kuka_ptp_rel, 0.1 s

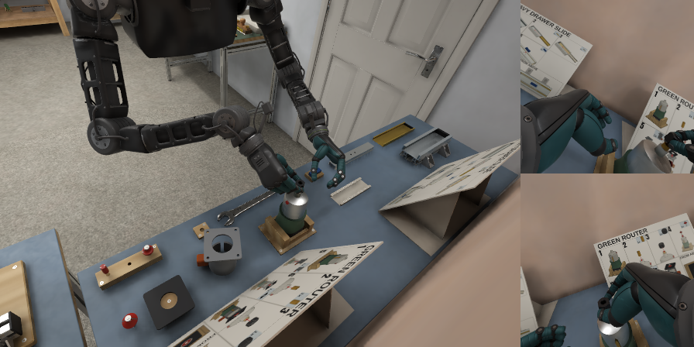R joints 23 15 -38 107 2 -62 91, 598 1 205, 35 67 -66, 89 -46 0, 9, tips 17 30 124, 15 62 125, 7 45 63, -10 43 57. L joints 7 28 -27 107 7 -34 95, 590 114 153, 45 -76 -47, -86 -51 -1, 30, tips 15 -24 125, 21 -69 125, 4 -69 125, -12 -70 122. Torso joints 412. Camera 890 -379 695, -54 46 -71, 58 81 9

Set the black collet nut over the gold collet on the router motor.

R: GRIP(0.0)
L: GRIP(29.9)
